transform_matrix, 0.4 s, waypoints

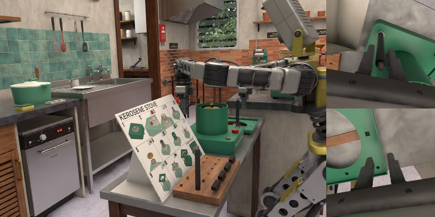R 342 -349 867, 0 0 -100, -1 -100 0, 26. L 512 170 937, 0 0 -100, 13 -99 0, 24. Base. Camera 35 1324 1207, 44 -87 -20, -90 -44 -4
right matrix: 1.000 -0.007 -0.003 0.342 -0.007 -1.000 -0.004 -0.349 -0.003 0.004 -1.000 0.867; gripper: 0.026
left matrix: 0.992 0.129 -0.001 0.512 0.129 -0.992 -0.002 0.170 -0.001 0.002 -1.000 0.937; gripper: 0.024
base: 0.000 0.000 0.000

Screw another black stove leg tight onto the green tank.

right matrix: 1.000 -0.007 -0.002 0.342 -0.007 -1.000 -0.003 -0.349 -0.002 0.003 -1.000 0.868
left matrix: 0.516 0.857 0.003 0.512 0.857 -0.516 -0.002 0.170 0.000 0.003 -1.000 0.938
